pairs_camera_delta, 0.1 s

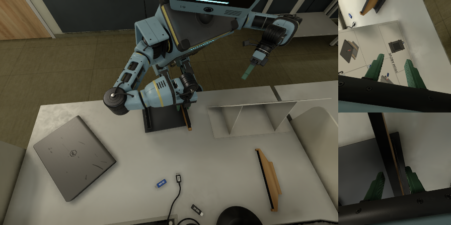R 77 -27 853, -3 48 88, 98 -15 11, 45. L 379 -180 779, -41 81 43, 46 -23 86, 45. Base. Camera 774, 2 -48 -88

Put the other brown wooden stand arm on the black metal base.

R: position x=+1 y=-8 z=-17 | L: position x=+0 y=+0 z=+0 | base forward=+0 left=+0 turn_left=+0.0
